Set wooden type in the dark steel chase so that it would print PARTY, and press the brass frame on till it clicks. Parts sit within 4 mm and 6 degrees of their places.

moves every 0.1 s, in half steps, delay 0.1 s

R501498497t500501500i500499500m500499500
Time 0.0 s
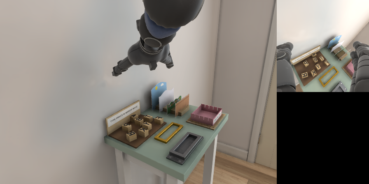C521 R505535408489551586597488520152t500408677i515590678m485590678e564404374

R502500499498500501500t500509500i500491500m500491500e503498503
R502504499493502505500t500512500i500488500m500488500e512492504
R503508501484504510500t500511499i500489499m500489499
R505514507474506516500t500508499i500490499m500490499e545492573
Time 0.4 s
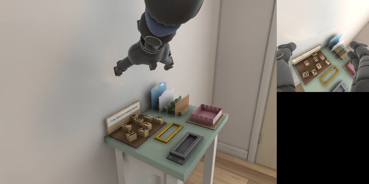C521 R505536408488554584598491520138t500418677i515580679m485580679e566403374

R504518511465508521500t500507500i500489500m500489500
R506518511460510525500t500506500i500488500m500488500
R505516509457512528500t500506500i500488500m500488500
R503510509456514531500t500507500i500488500m500488500
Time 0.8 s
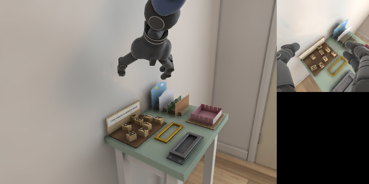C521 R506541410484571568599511512116t500427677i515566678m485566678e578402394

R503508509456516531500t500508500i500488500m500488500e606528630
R503504509456518531500t500508500i500488500m500488500e610534624
R503498509458518532500t500509500i500488500m500488500
R505494513457522534500t500509500i500488500m500488500
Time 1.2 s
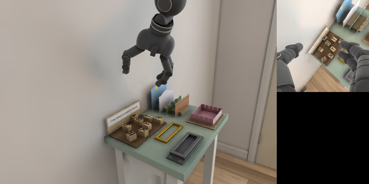C521 R506543412473585545594534491093t500436677i515552678m485552678e600407421

R509502518453532536500t500510500i500488500m500488500
R518518526450550539500t500510500i500488500m500488500e611582609
R521538531450568537500t500510500i500488500m500488500e588582592
R518554532456578532500t500511500i500488500m500488500e542572566
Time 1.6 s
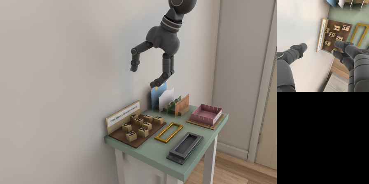C521 R509546417459588525572548449067t500448677i515538678m485538678e624420445

R514564529462582524500t500512500i500488500m500488500e506560547
R517572524460584512500t500512500i500495500m500495500e487554534
R518570521458584502500t500512500i500495500m500495500e478550529
R509560518458580489500t500512500i500496500m500496500e465546521
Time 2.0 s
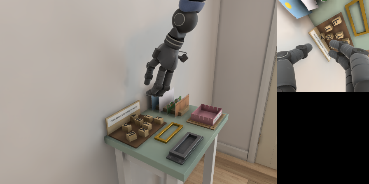C521 R513561424462590523517531406042t500462677i515527678m485527678e627433456

R495548517457576479500i500499500m500499500e454542514
R486544515460572476500t500508498i500492498m500492498e445544511
R482544515466568476500t500504500i500499500m500499500e440546511
R483542512476556479500t500507498i500495499m500495499
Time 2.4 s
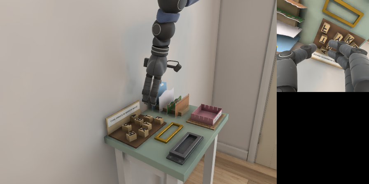C521 R512573428486599508464503407025t500473676i515522677m485522677e617442459

R484538510485542482500t500516495i500489497m500489497
R489526506492526488500t500500501i500502501m500502501
R492514503495514493500
R498504501499506496500t500492503
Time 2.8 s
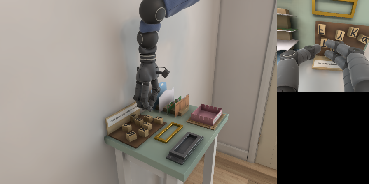C521 R509580430499600499439499421013t500481675i515518677m485518677e607450460

R499500498
Ri500501500m500501500
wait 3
R499496496
R501494496
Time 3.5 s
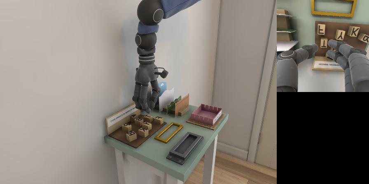C521 R509581430500600499438499421024t500476677i515523678m485523678e605451460

hold
hold
R499498496
R497502499
R497508499
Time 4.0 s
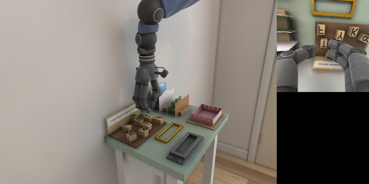C521 R509581430500600499438499421024t500476677i515523678m485523678e605451460

R497510499
R498512501
R499512498
R501514497
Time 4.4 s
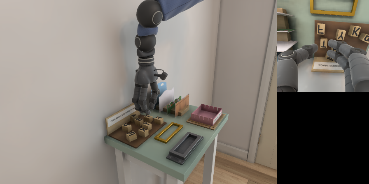C521 R509583430500600499438499421024t500476677i515523678m485523678e604453461

R501514497
R501514497e491508499
R501514496
R501510496
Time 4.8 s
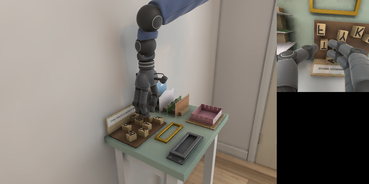C521 R509587430500600499438499421024t500476677i515523678m485523678e603455461

R502504499
R504498505
R507496508
R510496509
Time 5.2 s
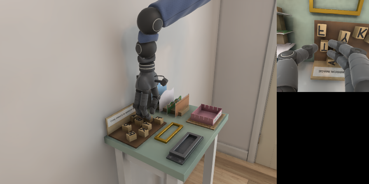C521 R509589431500600499438499421024t500476677i515523678m485523678e604456461

R509498507
R506498504
hold
R500496500
